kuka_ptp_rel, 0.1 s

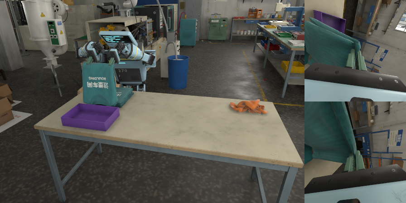R joints 147 25 -86 80 51 -79 -25, 732 -166 361, 88 -16 -45, 44 -8 89, 6. L joints 136 7 -67 62 46 -69 134, 763 14 360, 88 -17 -44, 44 -8 90, 6. Torso joints 299. Base. Camera 2298 472 788, -90 -9 -43, -9 100 -3

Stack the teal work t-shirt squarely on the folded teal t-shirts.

R: PTP_REL {A1 -0.04, A2 0.45, A3 0.43, A4 1.57, A5 0.99, A6 -1.45, A7 0.65}
R: GRIP(4.7)
L: PTP_REL {A1 -0.24, A2 0.85, A3 0.25, A4 2.21, A5 0.64, A6 -1.95, A7 0.50}
L: GRIP(4.0)
